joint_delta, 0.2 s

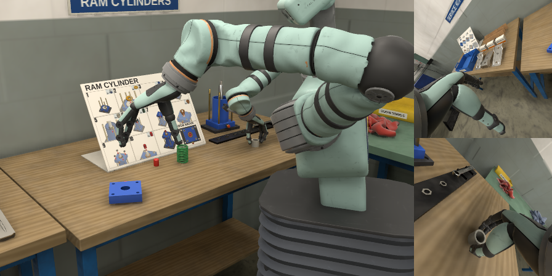R joints 84 92 -100 125 -136 116 -37, 318 -422 23, 0 0 -100, -65 -76 0, 34, tips 13 16 105, 18 63 106, 4 62 106. L joints 74 147 -50 132 129 -69 57, 328 436 308, 0 0 -100, -94 -35 0, 81, tips 13 10 103, 18 -89 104, 3 -90 105. Torso joints 203. Base. Camera -11 1117 576, 30 -89 -33, -95 -33 1

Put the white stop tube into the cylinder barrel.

R500500500500500500500484t500507500i500491500m500492500 B500500500
